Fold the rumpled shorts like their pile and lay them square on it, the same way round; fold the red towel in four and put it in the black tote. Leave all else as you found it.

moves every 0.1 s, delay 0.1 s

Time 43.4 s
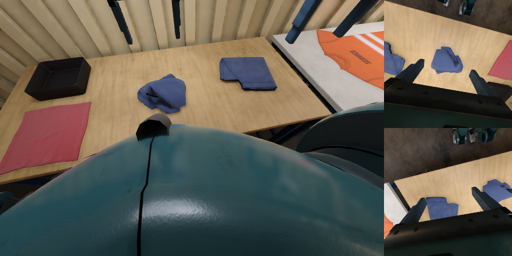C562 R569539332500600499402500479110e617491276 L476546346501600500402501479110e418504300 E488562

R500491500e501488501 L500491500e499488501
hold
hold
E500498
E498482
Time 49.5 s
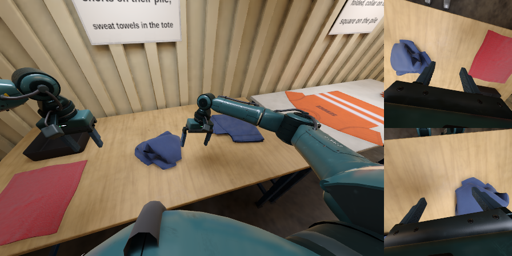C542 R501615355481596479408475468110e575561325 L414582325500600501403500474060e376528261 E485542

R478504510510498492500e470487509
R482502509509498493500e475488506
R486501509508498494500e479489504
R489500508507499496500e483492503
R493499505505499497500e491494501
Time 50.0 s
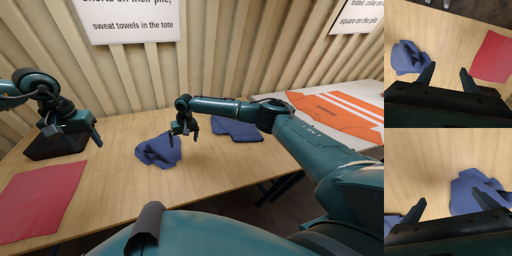C542 R489617360497600495408496462110e559554330 L414582325500600500403500474060e376528261 E485542

R497499503e494497501
R499500501
hold
hold
hold
hold
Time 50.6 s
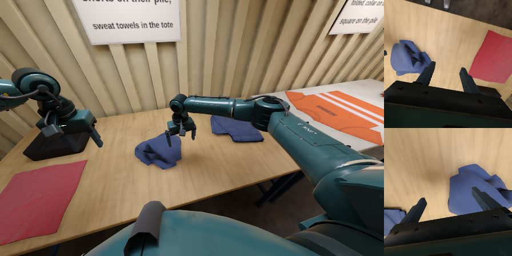C542 R487617361500600500408500461110e556553330 L414582325500600500403500474060e376528261 E485542

hold
R499500499
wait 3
B504500500
B516500500
B532500500
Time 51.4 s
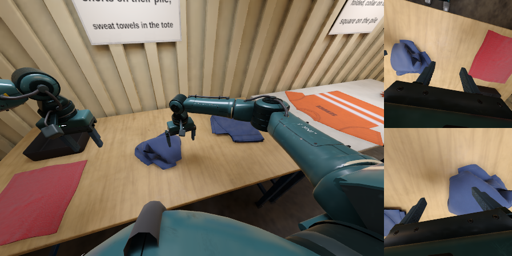C541 R487617361500600500408500461110e556553331 L414582325500600501403500474060e376528261 E485542

R500502503 L499502503499500500500 B542500499
B542500499
B530500499
B513500500
hold
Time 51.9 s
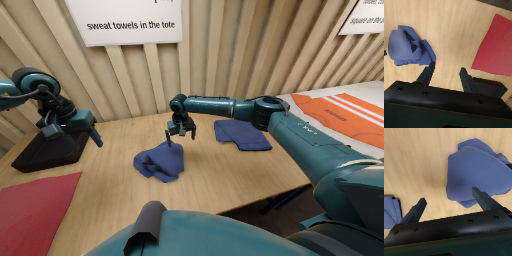C542 R487618361500600499408500461110e557553329 L414582325500600500403500474060e376528260 E485542

hold
hold
hold
hold
hold
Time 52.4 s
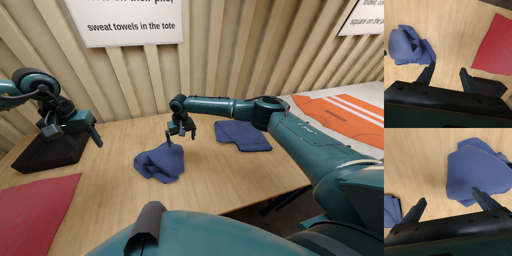C542 R487617361500600500408500461110e556553330 L414582325500600500403500474060e376528261 E485542

R496500502501507502494
R491501504502513504489
R489502505502516505500
R489501505502516505494
R489501505502516505500
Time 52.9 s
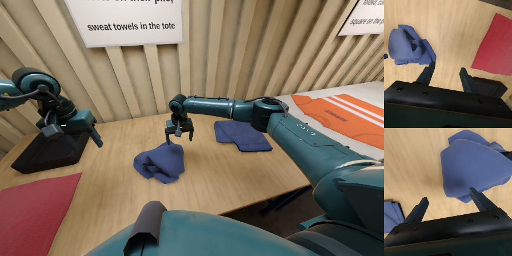C542 R484617363495600502403496476099e556554330 L414582325500600500403500474060e376528261 E485542

R489501505502516504495
R490501505502516504500
R489501505502516505494
R490501505502516505500
R490501505503516505495
